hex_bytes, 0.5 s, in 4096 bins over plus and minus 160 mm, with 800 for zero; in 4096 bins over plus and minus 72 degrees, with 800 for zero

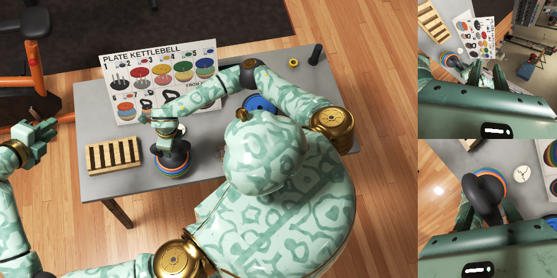R -135 1284 539, 0 100 -1, 19 1 98, 63. L -413 960 454, 32 57 76, 22 -82 52, 26. Base. Camera 1462, 0 92 40, 100 0 0

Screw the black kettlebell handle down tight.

7F87F97448008008005D7800800800800800800C2A800800800
